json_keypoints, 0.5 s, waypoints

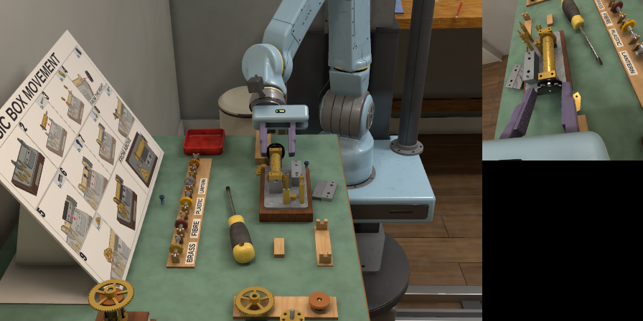R 445 -190 52, 86 0 -50, 0 -100 0, 39. Base. Camera 1441 -172 641, -85 -6 -52, -5 100 -4
{"arm": {"points": [341.4, -190.4, 111.8, 445.1, -160.5, 51.5, 445.2, -219.8, 51.5]}, "base": [0.0, 0.0, 0.000]}

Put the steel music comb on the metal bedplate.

{"arm": {"points": [331.6, -190.8, 119.1, 434.4, -161.9, 57.0, 435.2, -220.4, 58.8]}, "base": [0.0, 0.4, 0.000]}
